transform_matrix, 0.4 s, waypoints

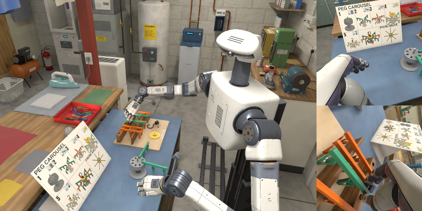R 474 -580 108, 42 -20 -88, 43 90 0, 5, tips 15 36 124, 24 57 125, 7 57 125, -10 40 60, -21 40 55. L 428 122 228, -18 -47 -86, -93 36 1, 96, tips 15 12 123, 21 -106 124, 4 -106 125, -13 -107 122, -28 -104 102. Base. Camera 559 777 1016, -18 -84 -51, -98 21 1
right matrix: -0.798 0.431 0.421 0.474 0.379 0.902 -0.205 -0.580 -0.468 -0.004 -0.884 0.108; gripper: 0.005; thumb: 0.015 0.036 0.124; index: 0.024 0.057 0.125; middle: 0.007 0.057 0.125; ring: -0.010 0.040 0.060; little: -0.021 0.040 0.055
left matrix: -0.307 -0.934 -0.185 0.428 -0.809 0.358 -0.467 0.122 0.502 0.006 -0.865 0.228; gripper: 0.096; thumb: 0.015 0.012 0.123; index: 0.021 -0.106 0.124; middle: 0.004 -0.106 0.125; ring: -0.013 -0.107 0.122; little: -0.028 -0.104 0.102
base: 0.000 0.000 0.000

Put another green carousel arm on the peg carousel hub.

right matrix: -0.772 0.498 0.395 0.477 0.450 0.867 -0.215 -0.517 -0.449 0.011 -0.893 0.176; gripper: 0.000; thumb: 0.016 0.049 0.120; index: 0.022 0.050 0.123; middle: 0.006 0.051 0.123; ring: -0.010 0.041 0.057; little: -0.021 0.041 0.053
left matrix: -0.308 -0.934 -0.184 0.428 -0.809 0.358 -0.467 0.122 0.502 0.005 -0.865 0.229
base: 0.000 -0.001 0.000
